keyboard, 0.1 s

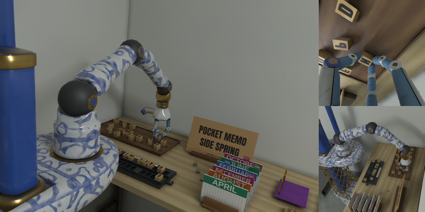R 58 577 1344, 0 100 1, 48 -1 88, 21, tips 0 -35 147, 9 5 147, -9 5 147. Base. Camera 611, 3 30 95, 99 -10 0

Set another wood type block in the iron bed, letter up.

> a1 r9 s2 x14
